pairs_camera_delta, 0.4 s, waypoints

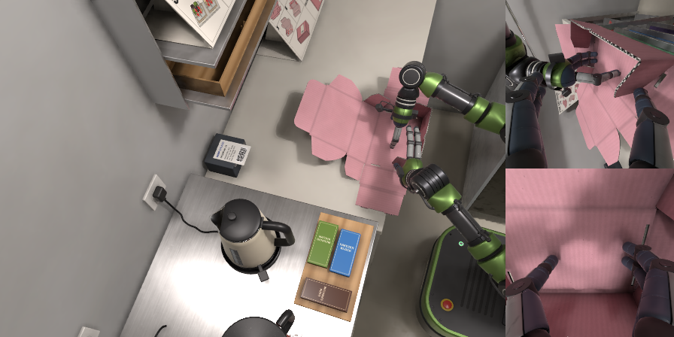R 489 -130 1528, 8 42 90, 24 -89 39, 94, tips 0 -56 146, 12 55 147, -12 55 147. L 478 -62 1398, 6 -66 74, -12 74 67, 126, tips 0 76 145, 12 -74 147, -12 -74 147. Base. Camera 1386, -16 -44 -88

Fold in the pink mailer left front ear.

R: position x=+4 y=+7 z=+13 rotation rx=+0.3 ry=-0.1 rz=+0.0 grip=-16 thumb thumb_x=+0 thumb_y=+7 thumb_z=+0 index index_x=+0 index_y=-5 index_z=+0 middle middle_x=+0 middle_y=-6 middle_z=+0 | L: position x=+48 y=-24 z=+15 rotation rx=+2.1 ry=+5.7 rz=+11.6 thumb thumb_x=+0 thumb_y=-2 thumb_z=+1 index index_x=+0 index_y=+0 index_z=+0 middle middle_x=+0 middle_y=+0 middle_z=+0 | base forward=+0 left=+0 turn_left=+0.0
